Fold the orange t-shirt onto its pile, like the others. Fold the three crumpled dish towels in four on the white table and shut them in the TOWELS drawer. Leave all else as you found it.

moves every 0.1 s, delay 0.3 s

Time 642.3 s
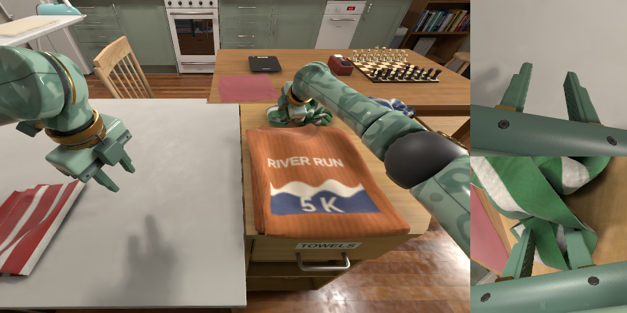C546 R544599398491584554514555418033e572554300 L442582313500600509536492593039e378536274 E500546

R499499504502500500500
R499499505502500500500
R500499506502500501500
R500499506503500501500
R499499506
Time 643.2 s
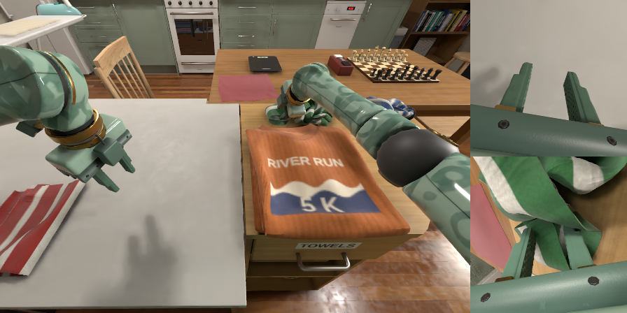C546 R544599402490581557514558420033e568553301 L442582313500600509536492593039e378536274 E500546

hold
hold
hold
hold
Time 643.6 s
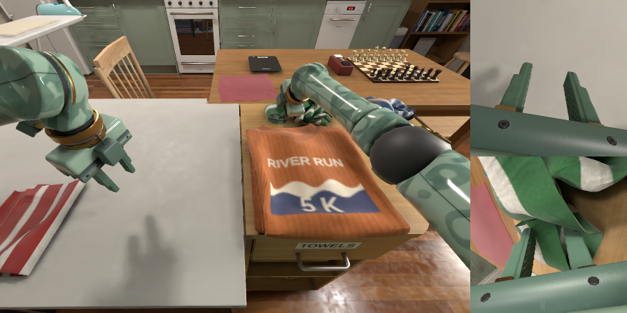C546 R543598404490580559514560421033e565552301 L442582313500600509536492593039e378536274 E500546

R500499500500500500495
R500498501501500500491
R500499501
R501500500500500500493
R501501500
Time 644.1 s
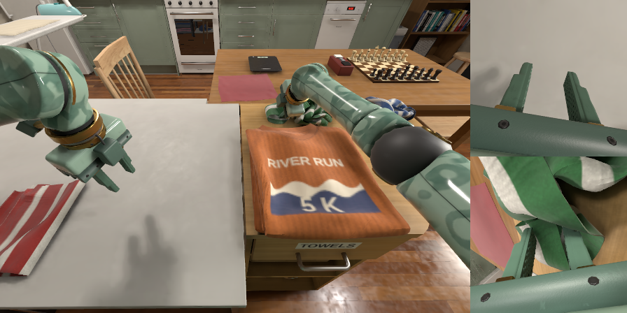C546 R543598404490580559514560421028e565552301 L442582313500600509536492593039e378536274 E500546

R501500500500500500497
R500501500
hold
R500500499
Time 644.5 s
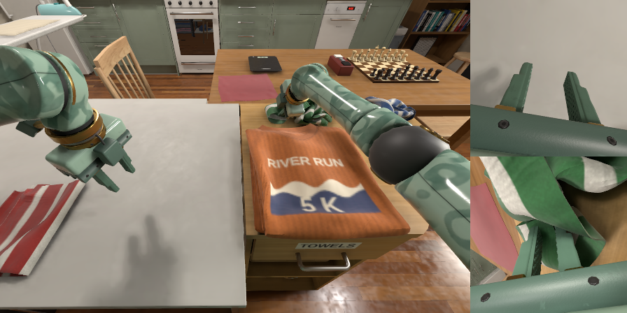C546 R544599404490580559514560421017e565552301 L442582313500600509536492593039e378536274 E500546

hold
hold
hold
R500500499
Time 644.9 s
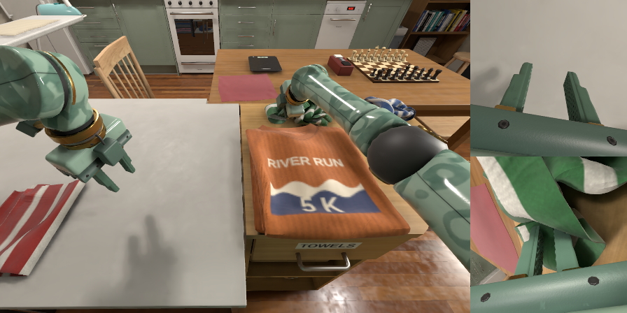C546 R544599405490580559514560421014e564552301 L442582313500600509536492593039e378536274 E500546

R500501499500500500493
R500501499500500500493
R500500499
R500500499500500500495
hold
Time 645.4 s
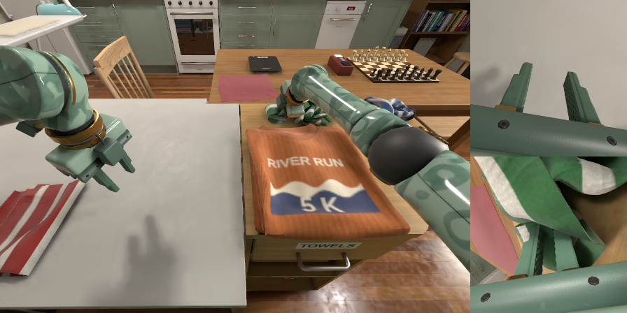C546 R544600404490580559514560421009e565552301 L442582313500600509536492593039e378536274 E500546

hold
hold
hold
hold
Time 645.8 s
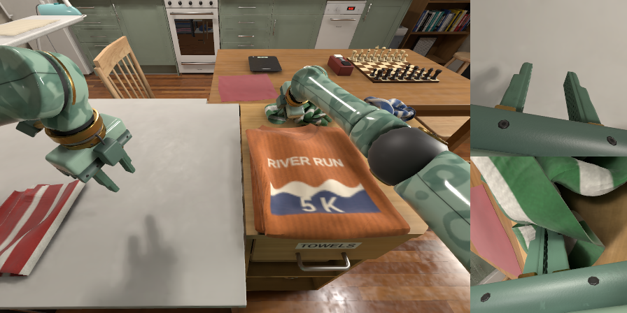C546 R544600404490580559514560421002e565553301 L442582313500600509536492593039e378536274 E500546

hold
R500494498
R499489496
R499483494
R498480492
R498478492
R498479492500500501500
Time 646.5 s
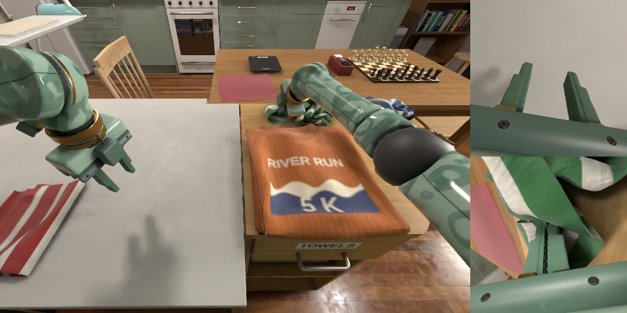C546 R543597403490580559514560421002e567552301 L442582313500600509536492593039e378536274 E500546

R497479492
R498479492
R498482493
R499487495
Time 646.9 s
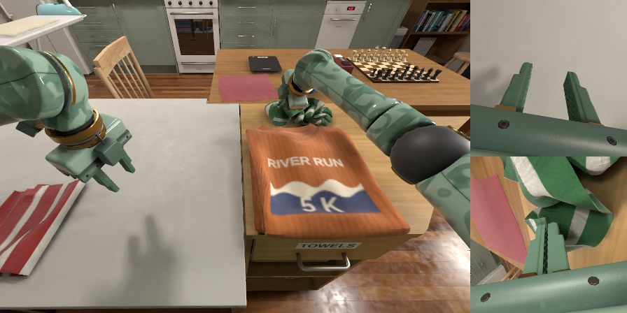C546 R542589400490580560513560421002e573551300 L442582313500600509536492593039e378536274 E500546

R499494497
hold
hold
hold
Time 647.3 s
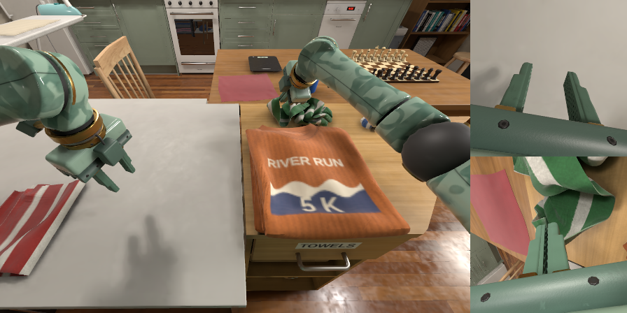C546 R542582398489580559513560421002e576549300 L442582313500600509536492593039e378536274 E500546

R500490499501500500500
R499479499503501500500
R498468499505501501500
R496462498506501501500e508485500
R495460497506501501500
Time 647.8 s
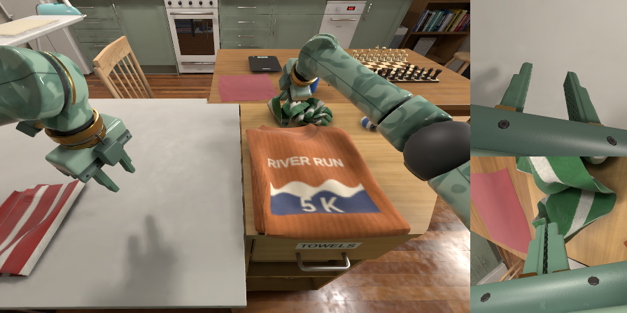C546 R541580398489579560513561422002e577549300 L442582313500600509536492593039e378536274 E500546

R494462497506501501500
R493463497506501501500
R491464496506501501500
R490467495506501501500
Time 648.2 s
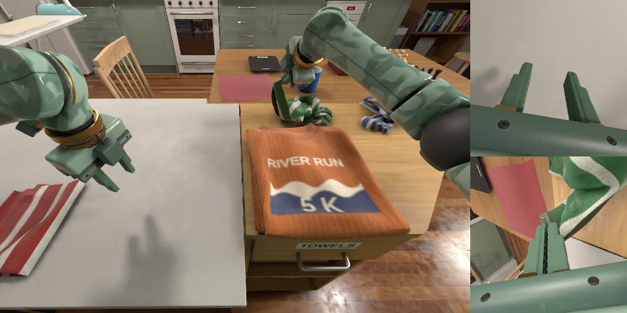C546 R540565397490574567511567427002e580543300 L442582313500600509536492593039e378536274 E500546

R489469495506501501500
R488470493506501501500
R484471492506500501500
R481472490505500500500
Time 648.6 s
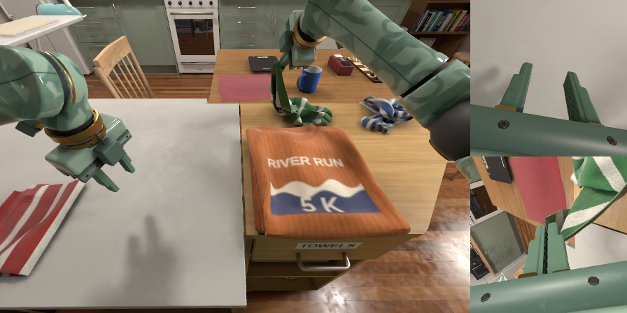C546 R536551396490568573509574433002e580539300 L442582313500600509536492593039e378536274 E500546

R478473488505500500500
R474474486505500501500
R472475484505500501500
R471476483505500501500
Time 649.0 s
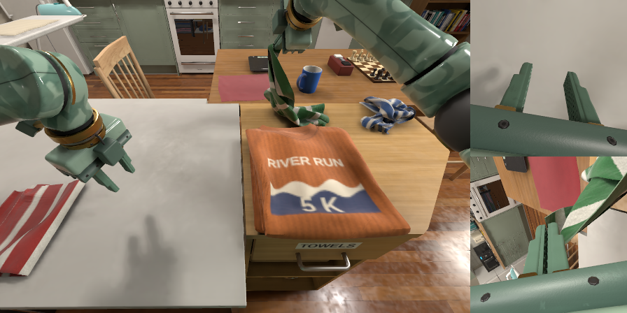C546 R529539392490562578508579439002e579535300 L442582313500600509536492593039e378536274 E500546

R469478483505500501500
R474483486504500501500
R482489490503500500500
R491494495
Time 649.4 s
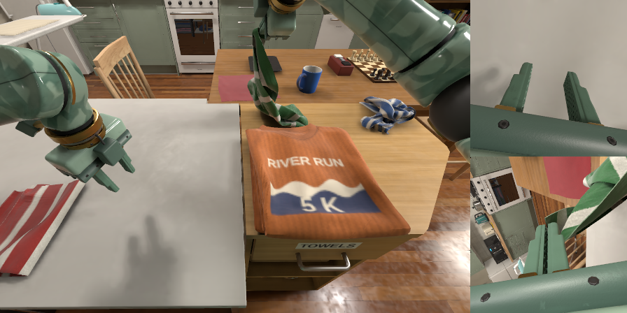C546 R517529386489556582507583445002e574530301 L442582313500600509536492593039e378536274 E500546

hold
R500499499
hold
hold
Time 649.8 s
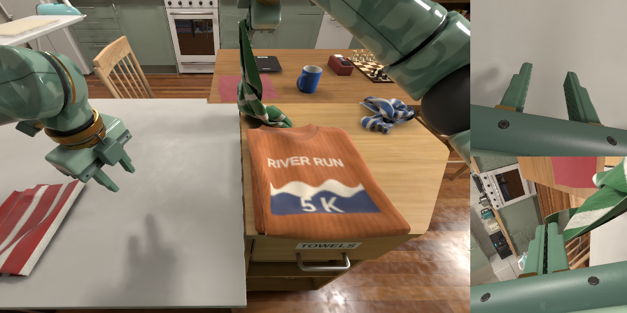C546 R510525383489553584507585448002e570528301 L442582313500600509536492593039e378536274 E500546

hold
hold
hold
B500504500
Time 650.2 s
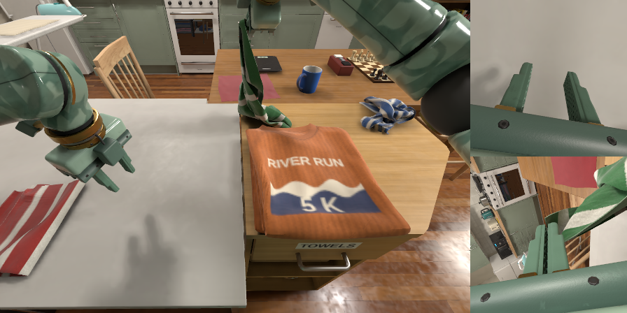C546 R510525383489553584507585448002e570528301 L442582313500600509536492593039e378536274 E500546

B499515499
B498528497
B497540496
B496548496
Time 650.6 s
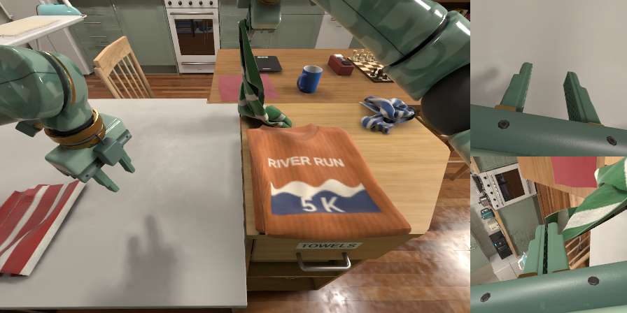C546 R510525383489553584507585448002e570528301 L441582313500600509536492593039e378536274 E500546

B496553496
B496554496
B496552496
B496546496
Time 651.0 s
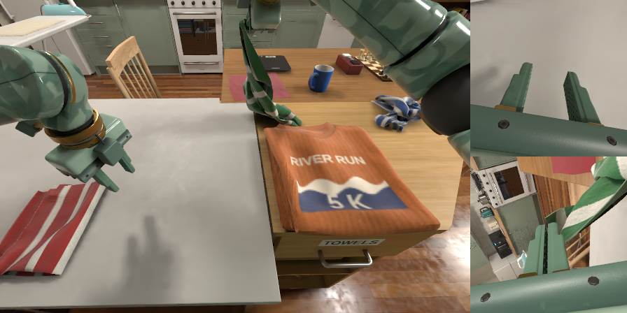C546 R510525383489553584507585448002e572528301 L442582313500600509536492593039e380536274 E500546

B497536497
B498524498
B499512499
hold
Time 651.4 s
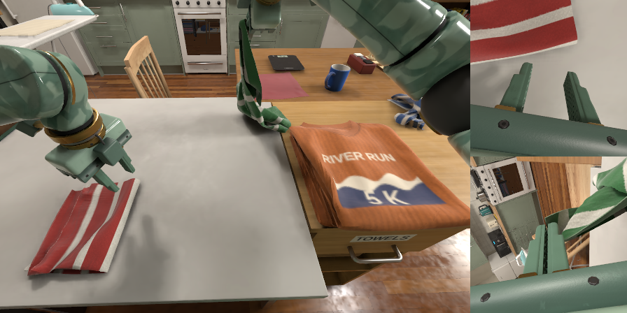C546 R510525383489553584507585448002e572528301 L442582313501600509536492593039e380536274 E500546

hold
hold
hold
hold
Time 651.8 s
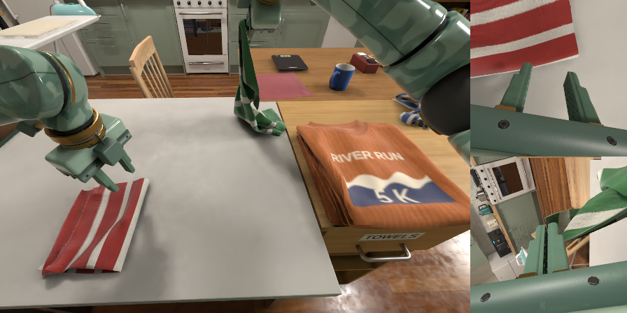C546 R510525383489553584507585448002e570528301 L442582313500600509536492593039e378536274 E500546

hold
hold
hold
R500498499 L500499499
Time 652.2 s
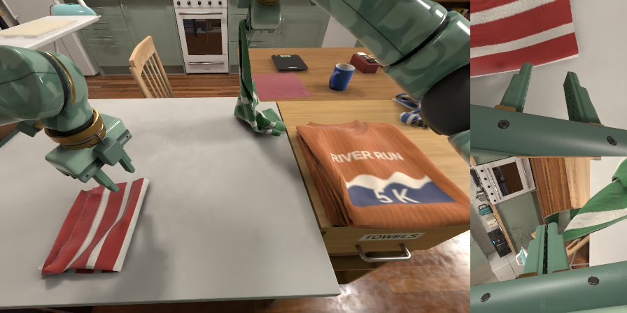C546 R510525383489553584507585448002e570528301 L442582313500600509536492593039e378536274 E500546

R500494498e499498499 L500495499e500496499
R500488498e497494497 L500489499e501490497
R500483497501500500500e495489494 L500483499501500500500e502484495
R500478497e494483492 L500479498e502480494
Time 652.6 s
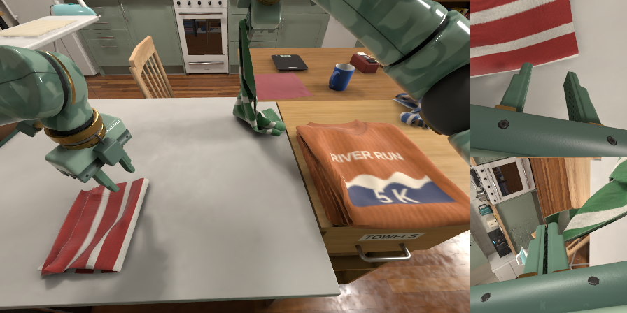C546 R510525383489553584507585448002e570528301 L442582313500600509536492593039e378536274 E500546

R500474497e493479491 L500476498e503477494
R500472499e491477491 L500472499e503474494
R500473499e492477491 L500472499e503474494
R500476498e493478491 L500476499e503476494
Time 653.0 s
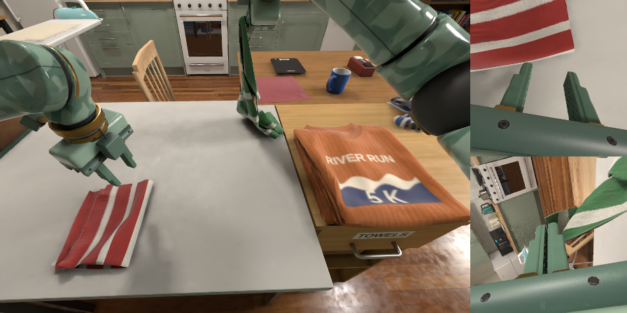C546 R510523386489552584507585448002e568530303 L442581316500600509536491593039e378536276 E500546

R501478499e494478491 L500479499e503478494
R500476500e493477491 L500476500e503476494
R500477499e494478492 L500477499e503477495
R500479499e494480492 L500479499e503480495
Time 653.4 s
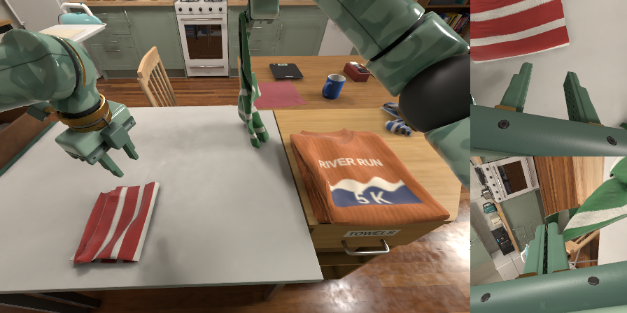C546 R510522391489552584507585448002e565530304 L442581321500600509536491593039e380536279 E500546

R500480499e494479492 L500480499e503479495
R500479499e494478492 L500479500e503478495
R500478499e494478492 L500478499e503478495
R500480500e493479492 L500479500e503480496
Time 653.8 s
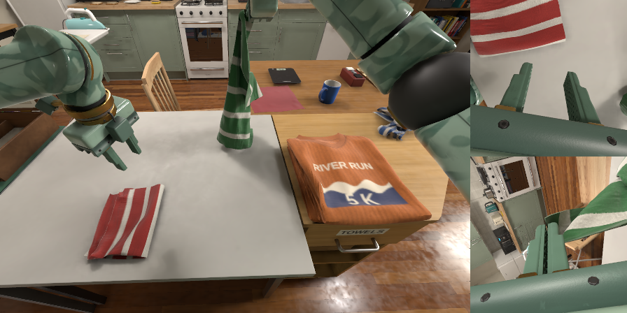C546 R510523395489552584507585448002e562530305 L442581326500600509537491593039e381535281 E500546

R500480500e493479492 L500480500e503479496
R500479499e493478492 L500479500e503478496
R500478499e493477492 L500478499e503478496
R500479500e493478492 L500479499e503479496
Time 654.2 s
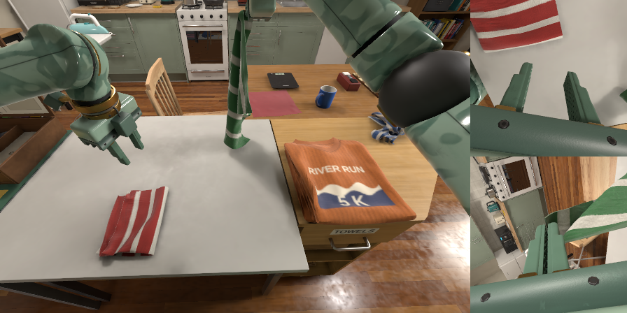C546 R510523400489552584507585448002e559530306 L442581330500600509536491593039e382535284 E500546

R500481500e493479493 L500480499e503479496
R501479500e492477493 L500479500e503478497
R500479500e491477492 L500478500e503478497
R500482500e491478493 L500480499e503479497
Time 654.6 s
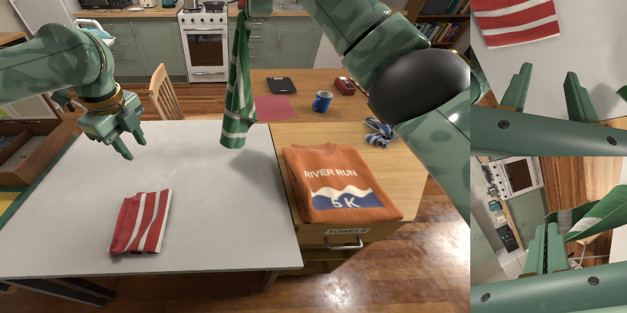C546 R510524404489552584507585448002e555529307 L442582334500600509536491593039e384535286 E500546

R500486500500500500500e493481494 L500485500500500500500e503482497
R500490500e494487495 L500490500e501487499
Re496495499
L500499500
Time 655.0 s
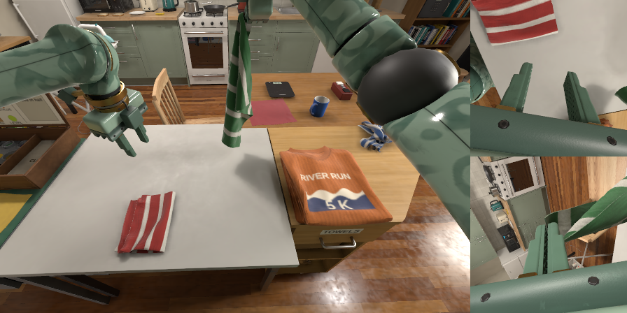C546 R510525408489552584507585448002e552530308 L442583338500600509536491593039e385536288 E500546

R500498500 L500498501500500500500
hold
L500498499
hold
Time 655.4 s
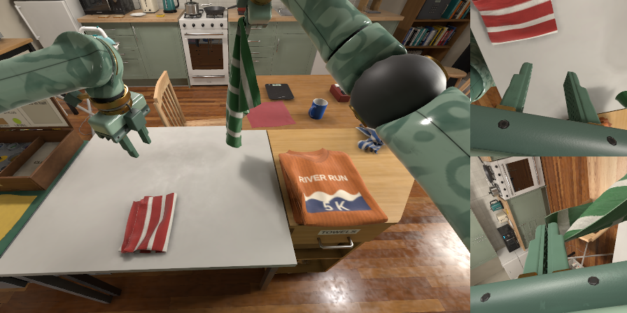C546 R511528410489553584507585448002e550530307 L442585340501600509536492593039e385536288 E500546

hold
hold
hold
hold
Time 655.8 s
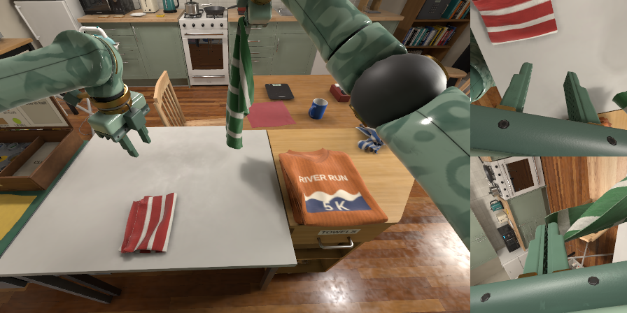C546 R511527410489553584507585448002e550530307 L442585340501600509536492593039e385536289 E500546

hold
hold
hold
hold
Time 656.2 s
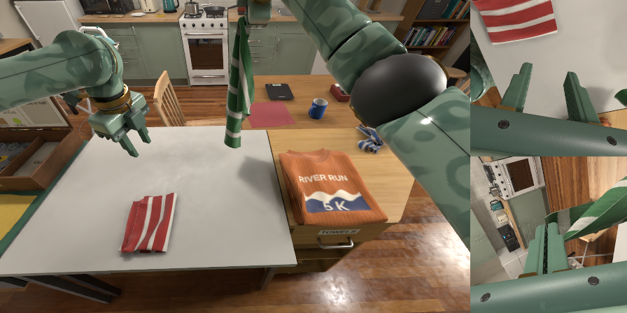C546 R511527410489553584507585448002e550530307 L442585340501600509536492593039e385536289 E500546

hold
hold
hold
hold
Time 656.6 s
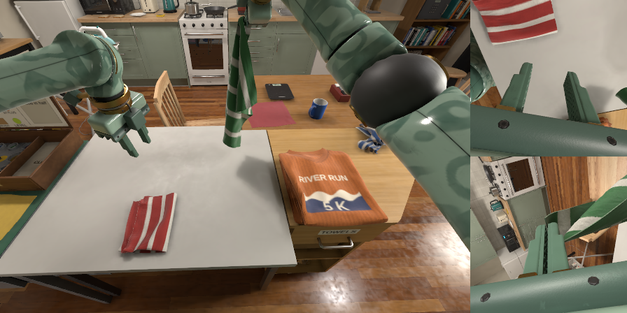C546 R511527410489553584507585448002e550530307 L442585340501600509536492593039e385536289 E500546

hold
hold
hold
hold
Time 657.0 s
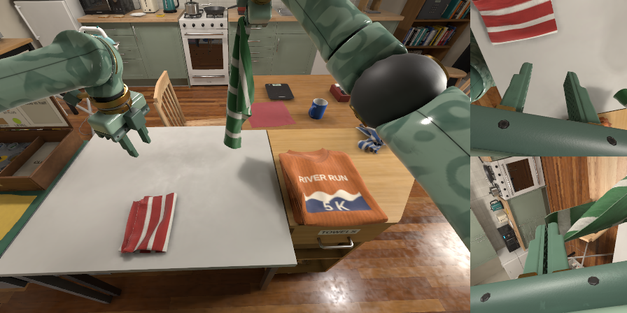C546 R511527410489553584507585448002e550530307 L442585340501600509536492593039e385536289 E500546

hold
hold
hold
hold
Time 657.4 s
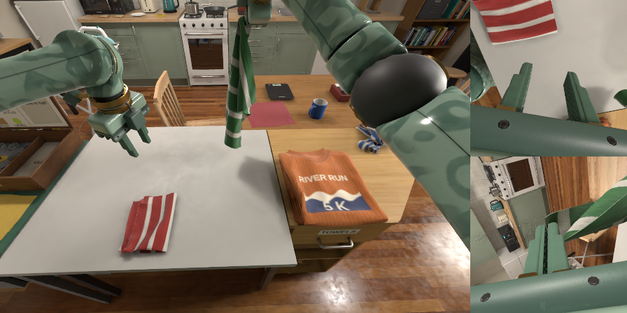C546 R511527410489553584507585448002e550530307 L442585340501600509536492593039e385536289 E500546

hold
hold
hold
hold
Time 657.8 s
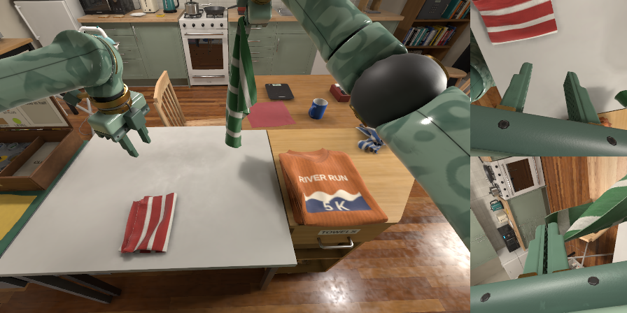C546 R511527410489553584507585448002e550530307 L442585340501600509536492593039e385536289 E500546

hold
hold
hold
hold
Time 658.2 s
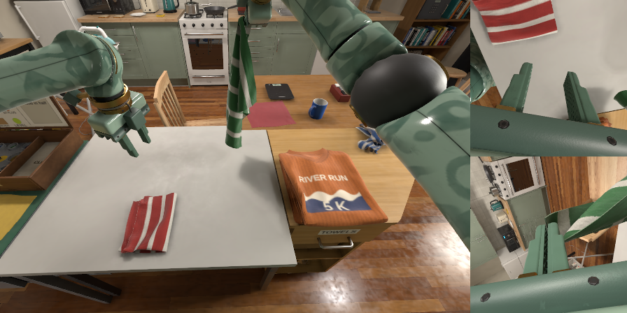C546 R511527410489553584507585448002e550530307 L442585340501600509536492593039e385536289 E500546

hold
hold
hold
hold
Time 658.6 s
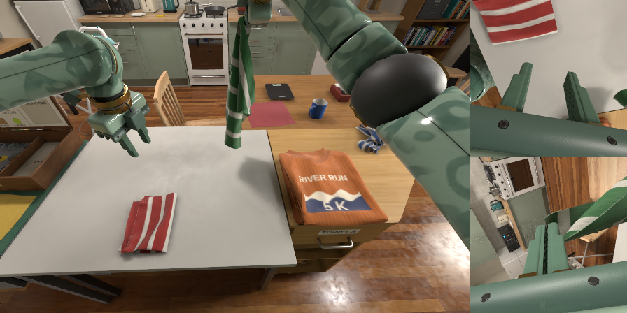C546 R511527410489553584507585448002e550530307 L442585340501600509536492593039e385536289 E500546

hold
hold
hold
hold
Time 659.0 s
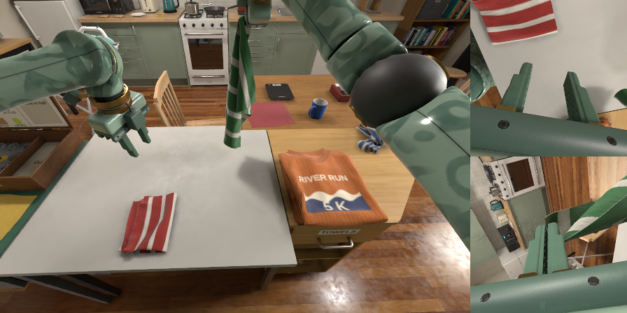C546 R511527410489553584507585448002e550530307 L442585340501600509536492593039e385536289 E500546

hold
hold
R500499496498502502500 L503500498501498498500
R500500492497504504500 L506501497502496495503
R500499488495506506500 L509502496504494492500
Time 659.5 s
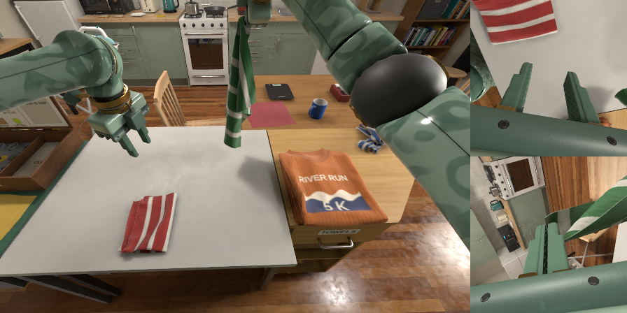C546 R511527410489553584507585448002e550530307 L442585340501600509536492593039e385536289 E500546

R500500486494508507500 L511502495505492490500
R500500485493508508500 L512503495505491489500
R500501485493508508500 L512503495505491489500
R500500486493508508500 L512503496505491489500
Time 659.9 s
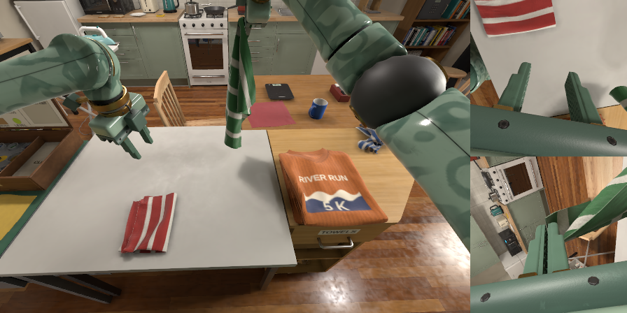C546 R511528407490555583500583444002e551530308 L444585339506599512531487594042e384537287 E500546

R500500486493509508500 L512502496505491489500
R499499486493509508500 L512502496505491489500
R500499486493508508500 L513502496505492489500
R500500487493508508500 L513502497505492489500
